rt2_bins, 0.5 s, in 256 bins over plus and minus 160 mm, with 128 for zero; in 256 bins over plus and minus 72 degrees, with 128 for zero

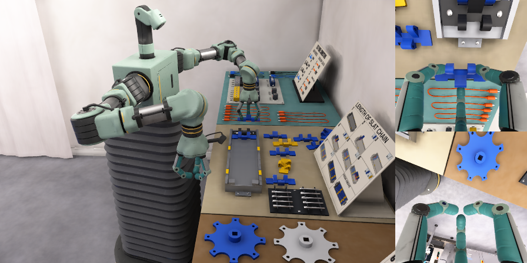R 387 -460 214, 0 0 -100, 6 -100 0, 12, tips 0 -14 132, 12 7 132, -12 7 133. L 400 314 74, 0 1 -100, -73 -68 -1, 56, tips 0 37 146, 33 -20 146, -27 -16 145. Base. Camera 698 -1261 807, -31 84 -45, 94 33 -4

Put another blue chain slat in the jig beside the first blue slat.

0 128 128 128 128 128 128 234 128 128 128 128 128 128 128 128 128 132 89 136 128 127 210 182 128 128 128 129 130 128 128 128 128 128 128 128
